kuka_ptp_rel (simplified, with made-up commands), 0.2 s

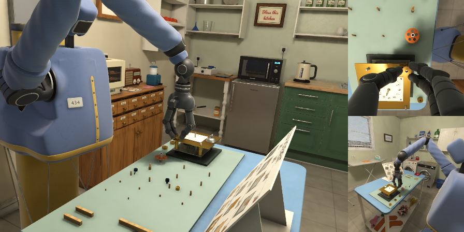R joints 133 7 -113 116 -55 32 15, 569 129 103, -1 0 -100, -100 -9 1, 13, tips 0 -20 177, 15 15 177, -15 16 178. Torso joints 453. Base. Camera 1141 -782 472, -53 81 -26, 82 57 8

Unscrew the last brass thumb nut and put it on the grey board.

PTP_REL {A1 1.88, A2 -1.10, A3 -2.06, A4 0.03, A5 2.67, A6 0.89, A7 -21.11}
GRIP(0.0)
SET_torso({t1 0.8})
